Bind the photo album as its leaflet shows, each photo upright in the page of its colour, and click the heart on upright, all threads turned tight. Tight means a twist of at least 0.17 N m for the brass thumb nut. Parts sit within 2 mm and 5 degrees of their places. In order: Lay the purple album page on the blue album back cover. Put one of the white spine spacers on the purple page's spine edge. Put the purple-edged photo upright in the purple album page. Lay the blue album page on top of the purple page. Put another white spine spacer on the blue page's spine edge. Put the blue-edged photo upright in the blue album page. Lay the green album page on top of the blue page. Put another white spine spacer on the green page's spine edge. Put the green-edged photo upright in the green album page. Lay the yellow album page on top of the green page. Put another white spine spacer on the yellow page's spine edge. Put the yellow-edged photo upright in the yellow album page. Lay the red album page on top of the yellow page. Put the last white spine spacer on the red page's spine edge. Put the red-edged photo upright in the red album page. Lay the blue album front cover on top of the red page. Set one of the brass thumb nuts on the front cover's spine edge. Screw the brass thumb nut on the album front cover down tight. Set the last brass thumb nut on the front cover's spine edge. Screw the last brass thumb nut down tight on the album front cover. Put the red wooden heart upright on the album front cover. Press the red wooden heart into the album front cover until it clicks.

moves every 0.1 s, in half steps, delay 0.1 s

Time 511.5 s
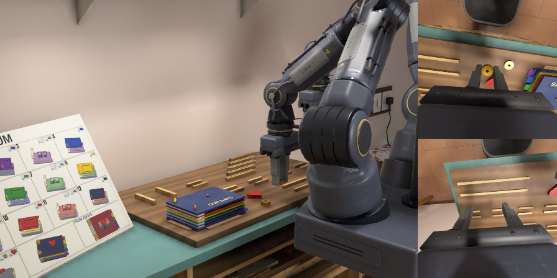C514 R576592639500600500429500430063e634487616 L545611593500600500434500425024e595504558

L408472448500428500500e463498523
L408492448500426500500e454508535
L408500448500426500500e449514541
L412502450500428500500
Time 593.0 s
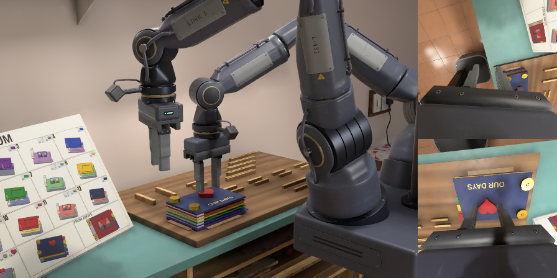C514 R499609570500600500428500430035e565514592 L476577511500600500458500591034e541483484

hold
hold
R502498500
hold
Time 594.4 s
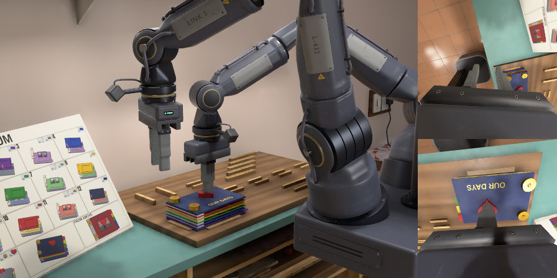C514 R499610570500600500428500430000e564515592 L476577511500600500458500591034e541483484

R502518500
R502522502
R502526502
R502500500
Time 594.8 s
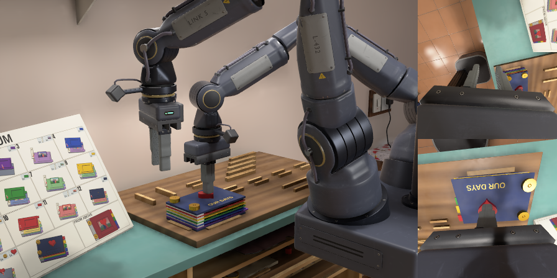C514 R499611570500600500428500430000e564515592 L477577511500600500458500591034e541482484

hold
R502500500
hold
hold
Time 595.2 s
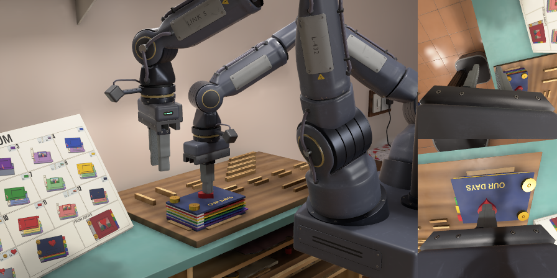C514 R499611570500600500428500430000e564515592 L476577511500600500458500591034e541483484

hold
R504496501
R504482501
R504464501500500500540
R508440503500500500540
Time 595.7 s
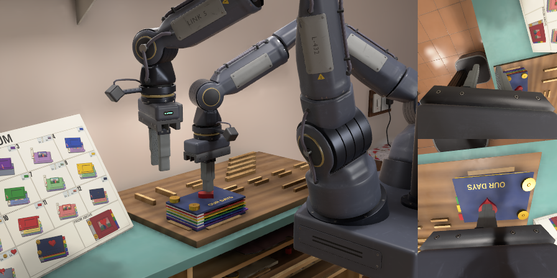C514 R499609570500600500428500430000e565514592 L476577512500600500458500591034e541483484

R517426506500500500540
R526430511500500500540
R532444514500500500540
R530462514500500500540
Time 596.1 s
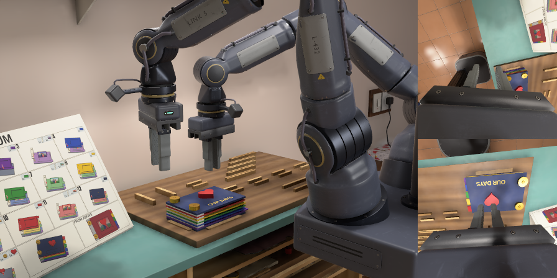C514 R502595572500600500428500430022e571507593 L476577511500600500458500591034e541483484

R524476511500500500531
R513488504
hold
R504498499
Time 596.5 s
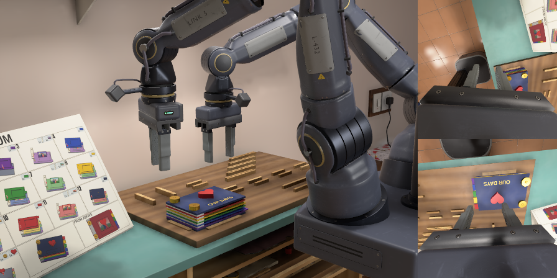C514 R506591573500600500428500430060e575503595 L476577512500600500458500591034e541483484

hold
hold
hold
hold
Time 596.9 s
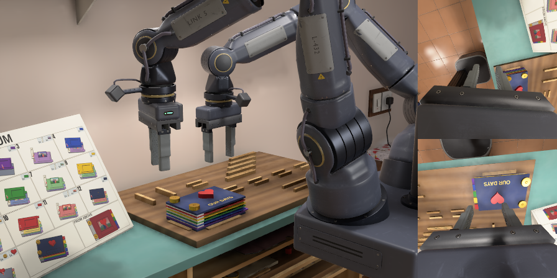C514 R506591573500600500428500430060e576502595 L476577511500600500458500591034e541483484

hold
hold
hold
hold
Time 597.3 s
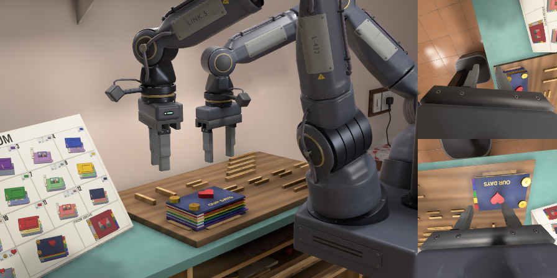C514 R506591573500600500428500430060e576503595 L476577511500600500458500591034e541483484

done
